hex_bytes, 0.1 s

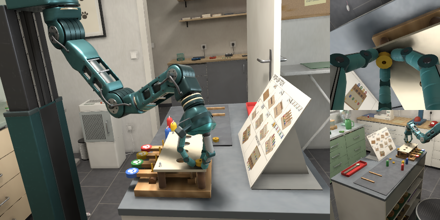R 62 356 686, 0 100 0, -46 0 89, 25, tips 0 -21 152, 17 10 152, -18 10 152. Base. Camera 466, -3 28 96, 100 10 0

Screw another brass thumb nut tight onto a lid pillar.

8008008007FE80681FDAF8008247F87E67F37F980E7F57F9800800800
